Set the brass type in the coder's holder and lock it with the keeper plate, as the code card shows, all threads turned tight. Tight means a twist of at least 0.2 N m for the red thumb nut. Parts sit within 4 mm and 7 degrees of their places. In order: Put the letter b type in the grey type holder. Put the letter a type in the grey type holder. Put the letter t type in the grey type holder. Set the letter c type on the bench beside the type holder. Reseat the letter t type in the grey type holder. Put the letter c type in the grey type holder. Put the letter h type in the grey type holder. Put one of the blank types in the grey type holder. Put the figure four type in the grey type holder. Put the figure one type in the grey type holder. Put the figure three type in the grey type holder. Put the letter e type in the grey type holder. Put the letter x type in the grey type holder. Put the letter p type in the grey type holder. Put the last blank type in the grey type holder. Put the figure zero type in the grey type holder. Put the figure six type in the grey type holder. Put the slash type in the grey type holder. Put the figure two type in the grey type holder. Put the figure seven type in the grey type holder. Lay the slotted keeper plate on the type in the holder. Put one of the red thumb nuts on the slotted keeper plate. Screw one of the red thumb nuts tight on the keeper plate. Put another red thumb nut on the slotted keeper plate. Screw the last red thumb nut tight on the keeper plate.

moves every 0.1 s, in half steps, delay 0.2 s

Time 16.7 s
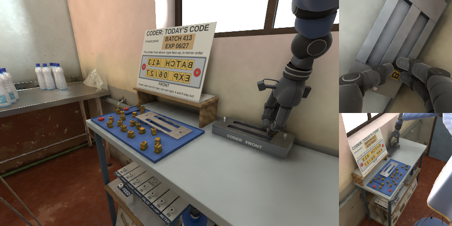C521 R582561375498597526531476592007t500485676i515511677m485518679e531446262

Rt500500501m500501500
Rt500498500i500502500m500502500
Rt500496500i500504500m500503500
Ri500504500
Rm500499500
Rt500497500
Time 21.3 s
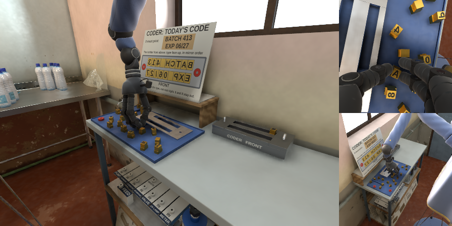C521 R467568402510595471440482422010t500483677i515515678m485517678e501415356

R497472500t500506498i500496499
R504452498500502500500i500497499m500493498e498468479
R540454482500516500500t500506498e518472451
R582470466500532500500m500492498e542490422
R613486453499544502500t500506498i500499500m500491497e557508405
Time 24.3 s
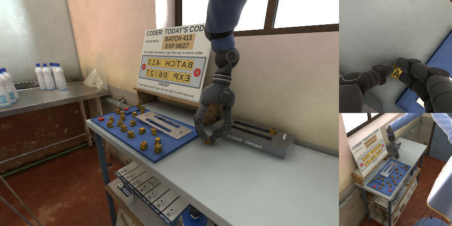C521 R531570376480595476402482513005t500486677i515509676m485517678e526427306

Rt500499500i500499499m500502500
Rt500498500i500502500m500503500
Rt500497500i500503500m500503499
Ri500503500m500503500
Rt500498500i500505501m500501500
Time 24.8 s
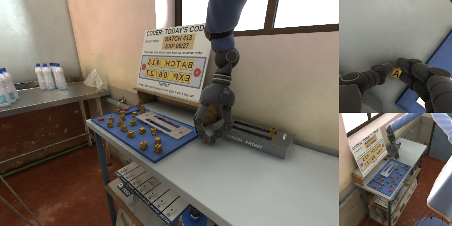C521 R531570376480595476402482513009t500483676i515510676m485519678e526427305

Rt500498500i500505501m500498500
R497486500i500505502
R496466499500496500500
R494452501503482500500i500502501
R496452502505460496500
R496456502508440496500t500498500i500503500m500501500e488468506
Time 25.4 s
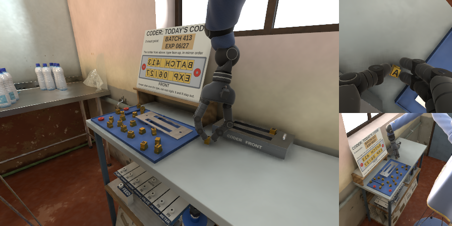C521 R531568376480595476402482513015t500481676i515516677m485519678e526425305

R496460502510426497500e492476494
R499470502508418499500e492476494
R503486507510414500500m500501500e502498484
R501502508512414501500e508510476
R500518503510414503500e518534461
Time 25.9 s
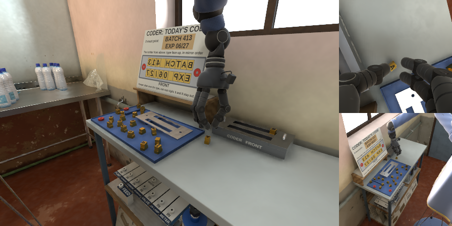C521 R531557376495597477411485457018t500479676i515520678m485519678e522416303

R500520500509416504500e518536459
R498520499508424506500e514528461
R496516499506438505500e514534463
R494516501505454504500e514536471
R498512499503474502500e510528483
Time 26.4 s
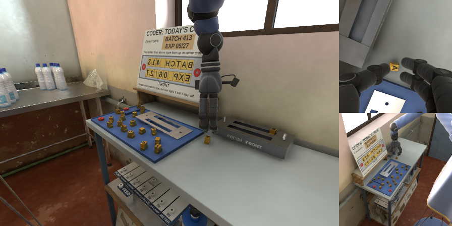C521 R532561378505599487467489406019t500478676i515520678m485520678e525421294

R499504502502490501500
R497498500
hold
hold
hold
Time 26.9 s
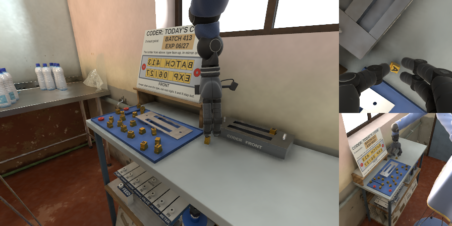C521 R532564378506599490489491401019t500478676i515520678m485520678e527425291

hold
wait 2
R498508499498494499500
R498520499498488499500
R497524500
R497518500
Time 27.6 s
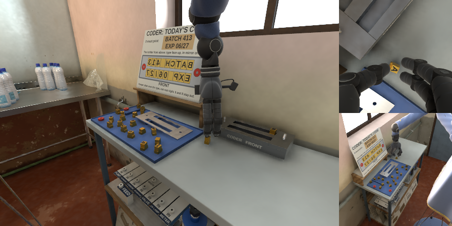C521 R532564378506599490490491401019t500478676i515520678m485520678e527426291

R497512500
R497508500t500504500i500496500m500495500
Rt500505500i500495500
Rm500495500
Rt500501500i500500499m500499500
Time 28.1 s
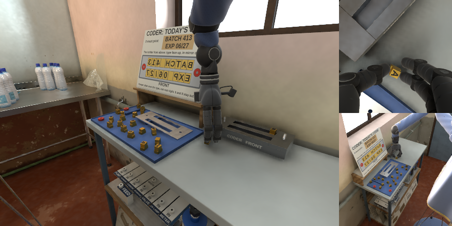C521 R532570378507599490494490401018t500479676i515519678m485519678e528429292

R497498500t500503498i500499499m500497498
Rt500506497i500497498m500494497
R497494500t500508497i500495499m500493497
R497470500i500496499
R497448500500504500500m500492498
